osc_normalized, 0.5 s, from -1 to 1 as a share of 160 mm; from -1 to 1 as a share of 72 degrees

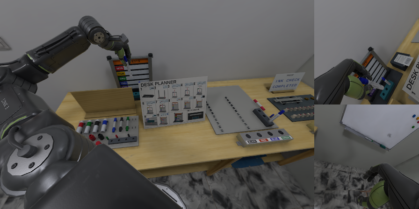R 457 -656 416, -1 -1 -100, 23 -97 1, 46, tips 15 16 124, 24 77 126, 7 77 126, -10 40 66, -22 39 60. L 462 497 365, 15 5 -99, -95 -27 -16, 7, tips 14 -34 124, 24 -56 125, 6 -56 125, -10 -43 56, -22 -41 51. Base. Head 34 48. Camera 86 45 655, 56 38 -74, 56 -83 0

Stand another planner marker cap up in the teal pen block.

[0.003, -0.001, -0.001, 0.000, 0.000, 0.000, 0.04, 0.000, 0.000, 0.000, 0.000, 0.000, 0.000, 0.000, 0.000, 0.000, 0.000, 0.000, 0.000, 0.000, 0.000, 0.000, 0.264, 0.224, -0.741, 0.005, -0.008, 0.024, 1.00, 0.000, 0.000, 0.000, 0.000, 0.000, 0.000, 0.000, 0.000, 0.000, 0.000, 0.000, 0.000, 0.000, 0.000, 0.000, 0.000, 0.000, 0.000, 0.000, 0.000]
